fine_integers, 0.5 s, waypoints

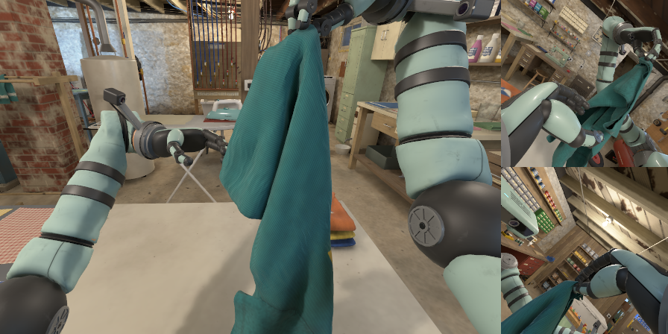R 489 -71 509, -31 64 -71, -30 64 71, 0, tips 14 36 105, 18 48 105, 5 44 107. L 547 41 357, -89 -45 -9, -45 89 0, 40, tips 13 -13 105, 18 -66 106, 4 -65 105. Base. Head -3 9. Camera 238 -5 480, 91 -5 -41, -5 -100 1
48877,-7058,50944,5992,-26877,-11102,0,1394,3609,10488,1784,4789,10472,454,4416,10653,54700,4132,35682,3841,-16262,3570,3967,1288,-1321,10451,1763,-6556,10555,360,-6539,10522,0,0,0,-523,1515

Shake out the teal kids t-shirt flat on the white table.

48878,-7056,50955,5992,-26873,-11106,0,1482,5657,9556,1672,3829,10122,391,3562,10249,51689,2318,35557,3526,-16315,3269,3731,1288,-1521,10451,1761,-6548,10532,360,-6439,10522,7,-12,1,-523,1541
